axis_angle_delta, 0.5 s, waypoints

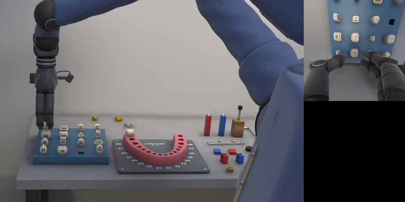R 824 -492 889, 0 -1 -100, -43 90 0, 36, tips 0 -30 176, 15 28 178, -15 29 178. Base. Camera 94 777 1420, 27 -92 -30, -95 -31 7

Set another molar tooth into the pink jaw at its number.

position: 0.1 -0.2 -3.8; rotation: -0.12 -0.47 0.87 1.0; gripper: 3.7; thumb: 0.0 0.0 0.0; index: 0.0 0.0 0.0; middle: 0.0 0.0 0.0
base: 0.0 0.0 0.0
